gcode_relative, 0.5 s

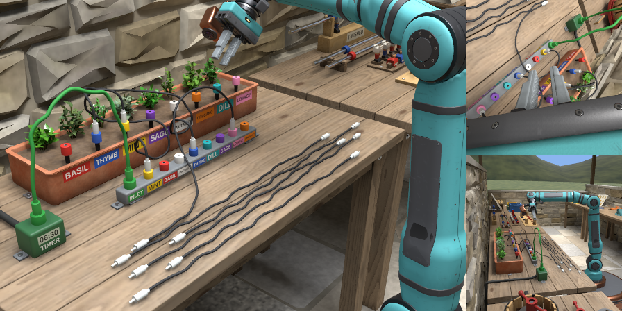R 646 17 1095, -5 71 -71, 24 69 68, 19. Camera -297 969 1527, 61 -65 -46, -72 -69 1

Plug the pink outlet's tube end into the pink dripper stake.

G91 G1 X-27.8 Y89.1 Z-0.1 A-0.8 B-14.6 C14.6 S18.8
